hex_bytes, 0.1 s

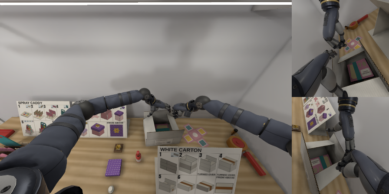R 206 525 432, 0 100 0, -66 0 75, 0, tips 12 51 121, 21 47 124, 4 54 125, -13 50 121, -27 53 109. L 95 535 463, 0 100 0, -96 0 -29, 96, tips 13 32 111, 21 -126 110, 4 -126 111, -13 -126 108, -32 -121 88. Base. Camera 1569, 0 63 78, 100 0 0

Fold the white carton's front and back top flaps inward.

800800800800800800FFF8008008008008008008008008008008008008008008008008008008008008000008008008008008008008008008008008008008027EB7E3800800800
